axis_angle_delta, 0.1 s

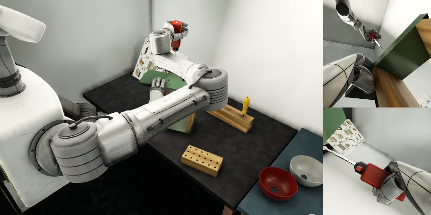R 811 92 1313, 97 -22 -13, 22 97 5, 0, tips 18 43 128, 24 55 131, 6 49 130, -11 55 129. L 746 178 1026, 78 62 6, 6 2 -100, 10, tips 18 -45 132, 28 -70 137, 7 -71 138, -11 -72 132. Base. Camera -47 -615 1736, 56 56 -61, 71 -71 0

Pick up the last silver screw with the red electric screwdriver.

right position: 1.5 4.3 -0.9; rotation: 0.03 -0.03 1.00 4.2; thumb: -1.1 1.6 -0.6; index: -0.1 -1.0 -0.4; middle: 0.0 0.0 0.0; ring: 0.0 -0.1 0.0
left position: 0.0 0.2 -0.8; rotation: -0.55 0.67 0.50 0.9; gripper: 0.0; thumb: 0.3 -2.6 -1.4; index: -0.6 2.7 -1.0; middle: -0.1 2.0 -0.8; ring: 0.0 0.7 -0.2
base: 0.0 0.0 0.0
